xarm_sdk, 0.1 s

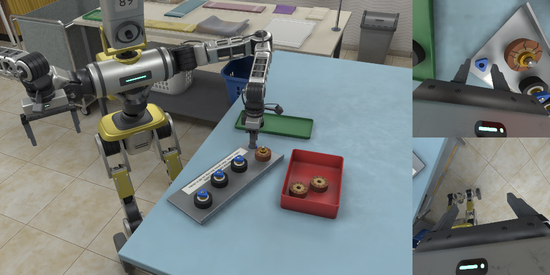R 345 -312 281, 0 0 -100, 0 -100 0, 110. L 379 330 36, 0 0 -100, 76 -66 0, 46. Base. Camera 1339 -310 891, -73 34 -59, 45 89 -5
right.set_servo_cartesian([345.2, -312.1, 281.3, -180.0, 0.0, 0.0])
right.set_gripper_position(850)
left.set_servo_cartesian([378.7, 329.6, 36.1, 179.8, -0.1, 49.0])
left.set_gripper_position(355)
base.move(0.0, 0.0, 0.0)

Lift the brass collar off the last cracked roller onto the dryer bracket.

right.set_servo_cartesian([344.9, -312.3, 281.6, -180.0, 0.0, 0.0])
left.set_servo_cartesian([386.7, 328.1, 69.9, 179.8, -0.1, 49.0])
base.move(-0.1, -0.1, 0.0)
